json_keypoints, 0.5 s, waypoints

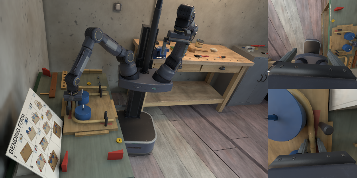R 402 -539 779, -1 0 -100, 17 -99 0, 32. L 446 21 1259, 0 0 -100, 0 -100 0, 110. Base. Camera 1370 -349 1601, -83 17 -54, 9 98 16
{"right": {"points": [403.2, -539.2, 899.2, 397.2, -513.2, 779.3, 406.1, -564.9, 779.1]}, "left": {"points": [445.9, 20.6, 1378.6, 445.7, -44.3, 1258.5, 445.7, 85.7, 1258.6]}, "base": [0.0, 0.0, 0.000]}

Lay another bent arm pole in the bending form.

{"right": {"points": [398.4, -540.1, 936.4, 392.1, -512.0, 816.5, 401.6, -567.6, 816.3]}, "base": [0.2, 0.0, 0.000]}
